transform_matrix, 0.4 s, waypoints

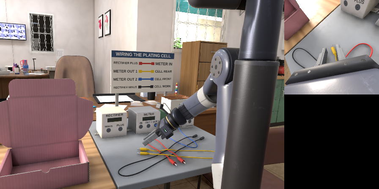R 497 52 47, 37 65 -67, 86 -52 -3, 32. Base. Camera -258 402 396, 90 -39 -18, -39 -92 3
matrix: 0.361 0.856 0.369 0.497 0.562 -0.516 0.647 0.052 0.744 -0.026 -0.667 0.047; gripper: 0.032
base: 0.000 0.000 0.000

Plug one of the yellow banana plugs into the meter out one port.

matrix: 0.361 0.856 0.370 0.497 0.563 -0.516 0.646 0.051 0.744 -0.025 -0.668 0.019
